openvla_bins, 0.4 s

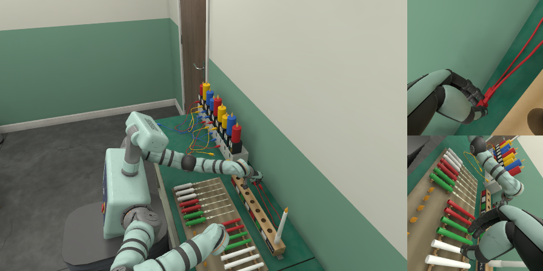R 66 400 965, 19 80 57, 12 -60 79, 21, tips 13 22 104, 20 56 105, 6 56 105. L 272 250 1369, 1 61 79, -96 24 -17, 7, tips 12 -28 104, 20 -48 106, 5 -48 105. Base. Camera 1076, 0 -80 -60

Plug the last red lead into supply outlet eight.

128 128 128 128 128 128 67 128 128 128 128 128 128 128 128 128 110 66 91 151 153 128 0 128 130 129 129 127 128 128 127 128 128 128 128
